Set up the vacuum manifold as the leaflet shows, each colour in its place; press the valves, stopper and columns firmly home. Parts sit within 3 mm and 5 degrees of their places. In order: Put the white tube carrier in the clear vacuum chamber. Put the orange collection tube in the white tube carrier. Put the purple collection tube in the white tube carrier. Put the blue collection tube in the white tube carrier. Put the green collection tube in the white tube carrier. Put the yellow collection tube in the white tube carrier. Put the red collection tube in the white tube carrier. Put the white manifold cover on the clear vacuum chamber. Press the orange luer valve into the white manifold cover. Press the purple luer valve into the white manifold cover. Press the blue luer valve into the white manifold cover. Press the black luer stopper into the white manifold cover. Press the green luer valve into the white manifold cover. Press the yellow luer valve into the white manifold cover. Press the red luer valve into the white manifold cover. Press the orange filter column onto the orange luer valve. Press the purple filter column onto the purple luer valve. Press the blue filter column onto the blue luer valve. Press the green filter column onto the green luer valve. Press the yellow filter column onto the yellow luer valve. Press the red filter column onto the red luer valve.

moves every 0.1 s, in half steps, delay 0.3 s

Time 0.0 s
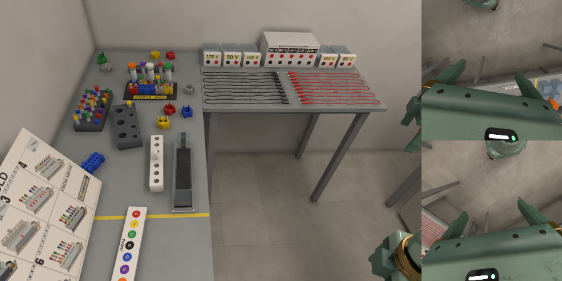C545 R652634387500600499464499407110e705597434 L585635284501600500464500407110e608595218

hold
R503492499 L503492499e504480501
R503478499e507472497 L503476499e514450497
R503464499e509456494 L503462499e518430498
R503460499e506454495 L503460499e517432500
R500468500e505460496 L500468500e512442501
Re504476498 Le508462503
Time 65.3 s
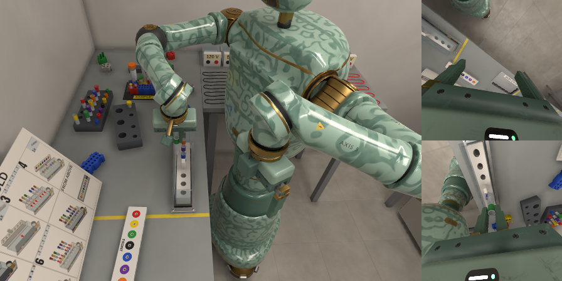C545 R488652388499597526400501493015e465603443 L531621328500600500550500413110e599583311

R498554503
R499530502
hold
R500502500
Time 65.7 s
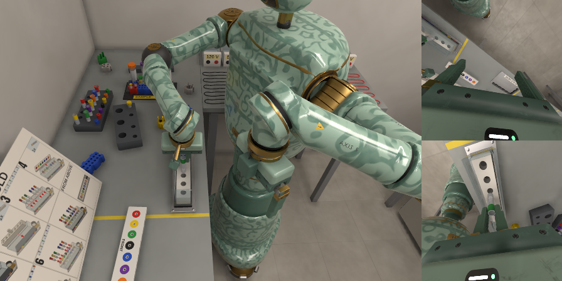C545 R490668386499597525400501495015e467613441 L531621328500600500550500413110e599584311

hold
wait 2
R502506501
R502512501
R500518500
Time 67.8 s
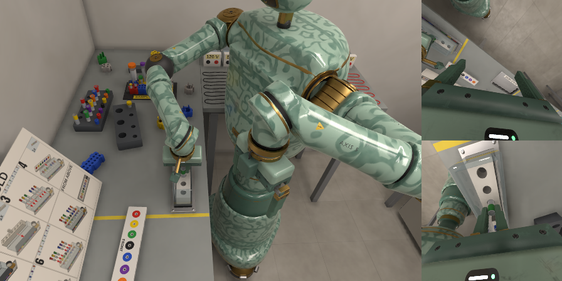C545 R490679386499597525400501494015e468620441 L531621328500600500550500413110e599584311

hold
hold
R500500500500500500510
R500500500500500500507
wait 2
R502498501
hold
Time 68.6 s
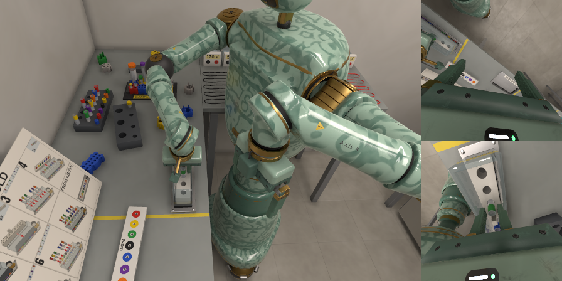C545 R490679386499597525400501494025e468620441 L531621328500600500550500413110e599584311

R502494501
R501482503
R499464502
R495438504
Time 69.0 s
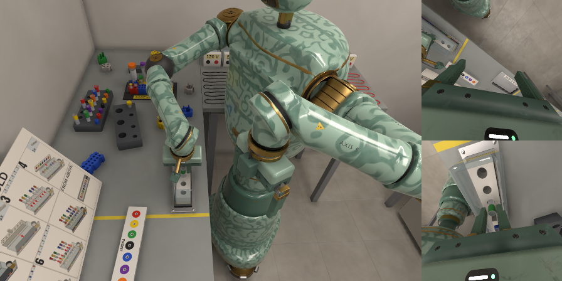C545 R490679386499597525400501494022e468620441 L531621328500600500550500413110e599584311

R483422510500498500500
R457430526500488500500
R432452543500476500500
R416476554501470498500
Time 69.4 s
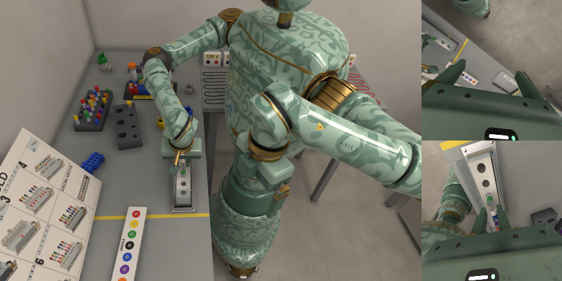C545 R488667387499597525400500494022e465612442 L531621328500600500550500413110e599584311

R410492557501470498500e463484567
R407498557500470500500
R410500557500472500500
R409500558500472500500
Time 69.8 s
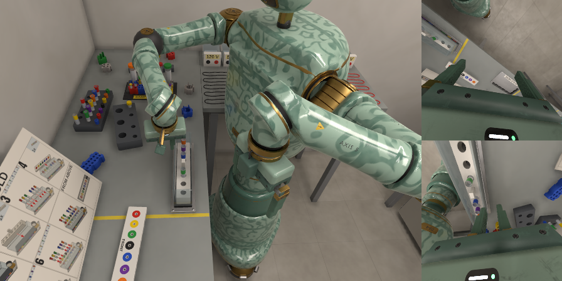C545 R472661397495597523403501474022e457604455 L531621328500600500550500413110e599584311

R407500557500470500500
R406498559502470501500
R407498557502470501500
R408498556500470500500
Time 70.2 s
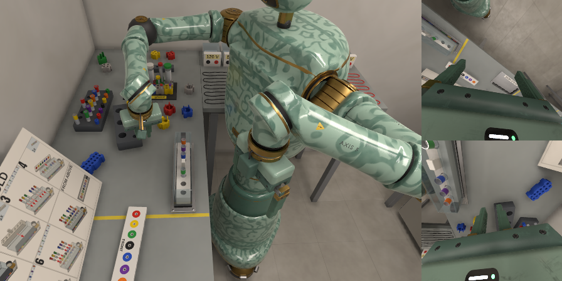C545 R452661408490597521411501454022e452601469 L531621328500600500550500413110e599584311

R410500557500470500500e493500556
R410500557499472502500
R410500557501472503500
R408498556502470501500
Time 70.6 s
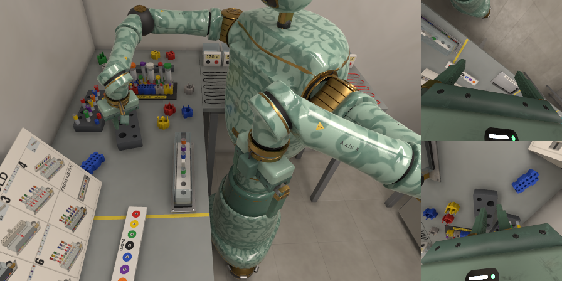C545 R431661420486597518424501435022e449599482 L531621328500600500550500413110e599584311

R408498556500470500500
R410498557500470500500
R409500558500470500500
R410498557499470502500
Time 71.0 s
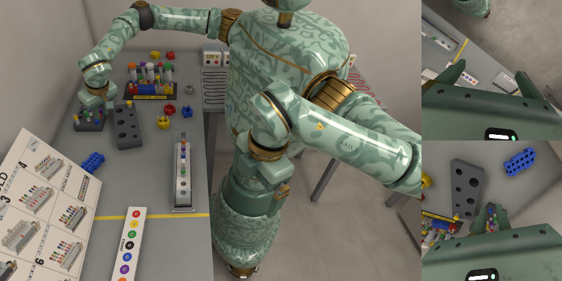C545 R411661431482597514439500421022e449598490 L531621328500600500550500413110e599584311

R410502557501470503500
R413514552502470501500
R423532544500470500500
R450556531500482500500
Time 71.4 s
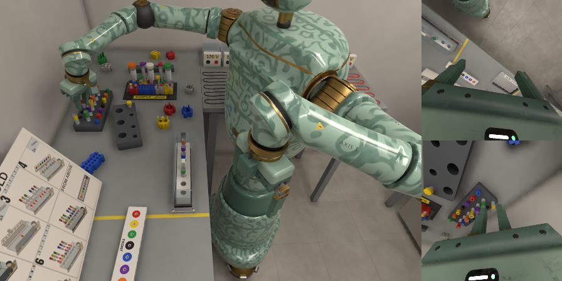C545 R392661443479597509458499409022e449600494 L531621328500600500550500413110e599583311

R473568518
R489560505
R497538501
R501516498
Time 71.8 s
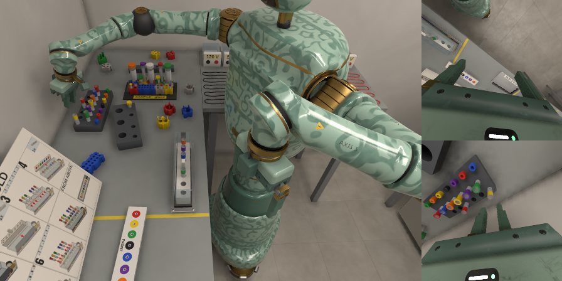C545 R379671450478597506471500404022e449607490 L531621328500600500550500413110e599584311

hold
hold
hold
hold
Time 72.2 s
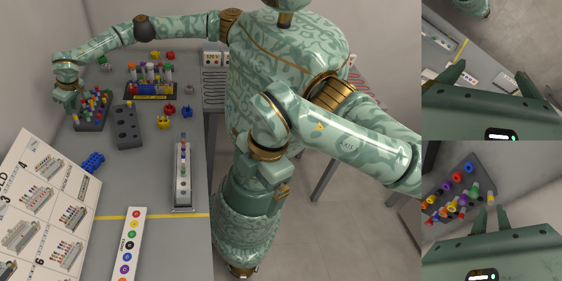C545 R379677450478597506470499404022e449610489 L531621328500600500550500413110e599583311

R506514499499498502500
R507528500
R506532502
R503528499
R501516498
hold
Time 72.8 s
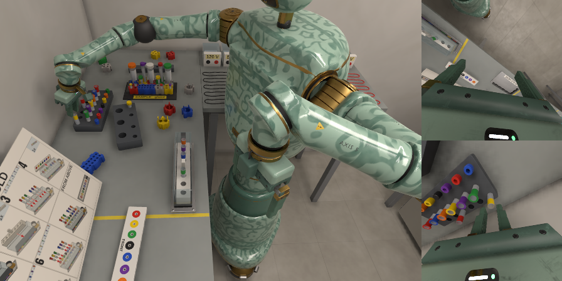C545 R380680450477597506471499404022e449612490 L531621328500600500550500413110e599583311

hold
R502498501500500500490
hold
hold
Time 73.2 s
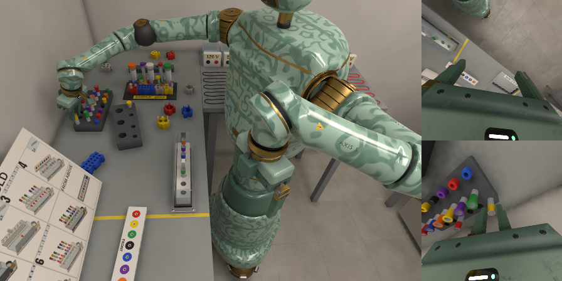C545 R380683450477597506471499404022e449613489 L531621328500600500550500413110e599583311

hold
R500500500500500500497
hold
R502496501
R502480501
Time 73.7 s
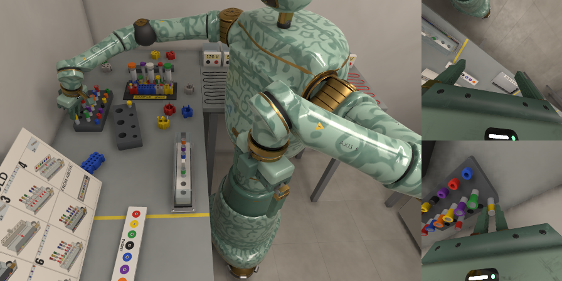C545 R380683450477597506471499404015e449613489 L531621328500600500550500413110e599583311

R499460502
R500436500
R500416500
R502406501
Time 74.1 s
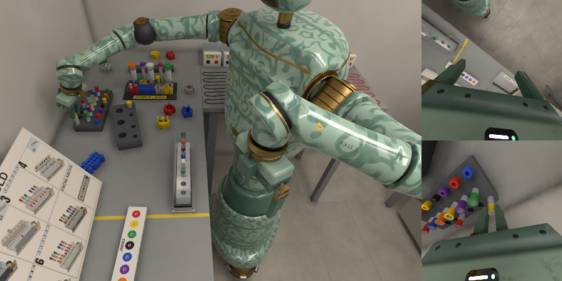C545 R380680450477597506471499404015e449611490 L531621328500600500550500413110e599583311

R503406499
R514408490500504500500
R532408478500508500500
R558434462500518500500e503466507
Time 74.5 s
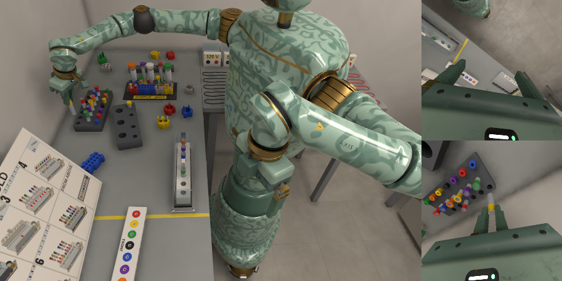C545 R380661450477597506471499404015e449601493 L531621328500600500550500413110e599583311

R578466447501528498500
R589488438501532498500
R593496436500530500500
R596500435500530500500
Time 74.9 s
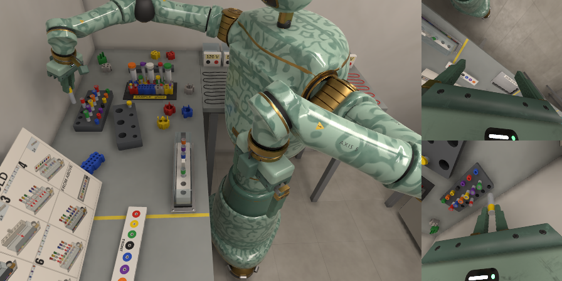C545 R391647443478597509460499409015e450593494 L531621328500600500550500413110e599583311

R596502435498532499500
R597502433498532499500
R597502433499530497500
R596500435501530498500
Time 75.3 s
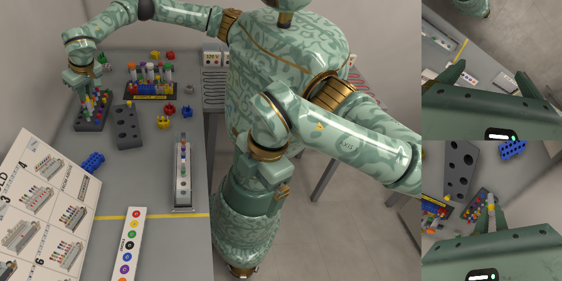C545 R411646430480597514440499420015e450591489 L531621328500600500550500413110e599583311

R596500435500530500500
R595500437498530499500
R595500437498530499500
R595500437500530500500e515514430
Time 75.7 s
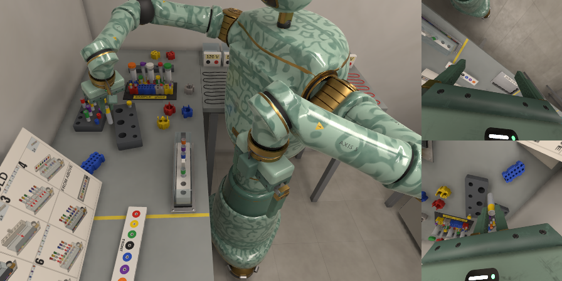C545 R432646416484597519424500436015e451590478 L531621328500600500550500413110e599583311

R596500435500530500500
R596500435498530499500
R595500437498530499500
R595500437498530499500
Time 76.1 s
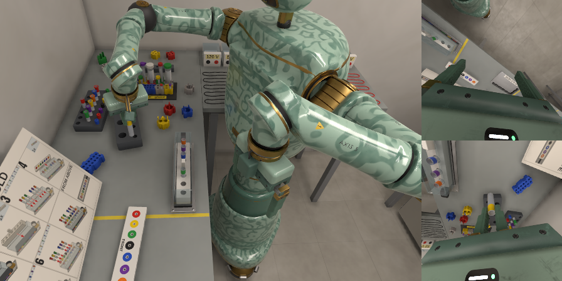C545 R453646403489597522411500454015e454592464 L531621328500600500550500413110e599583311

R593500436500530500500
R593502436500530500500
R591510439500530500500e547530428
R579538450498524499500e540548442
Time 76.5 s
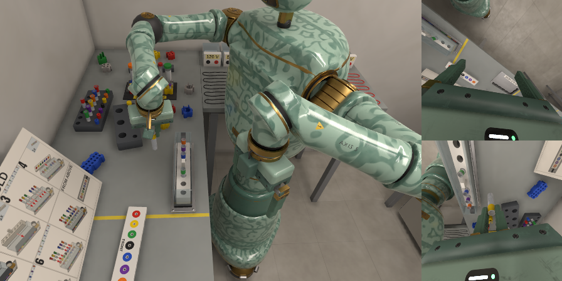C545 R473647390495597524403501475015e462594448 L531621328500600500550500413110e599583311

R555568463498516499500
R528584481498508499500
R509584494
R502566501
